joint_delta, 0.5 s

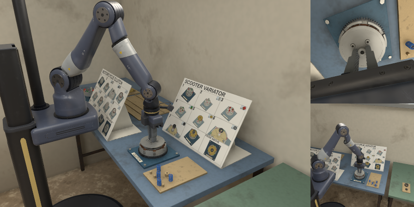R joints 50 47 99 1 35 -50, 326 -311 81, 0 1 -100, -1 -100 -1, 18. Torso joints 574. Base. Camera -159 -1182 639, 47 80 -37, 86 -51 -2

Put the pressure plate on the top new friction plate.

R499516499500484501492 B500500500
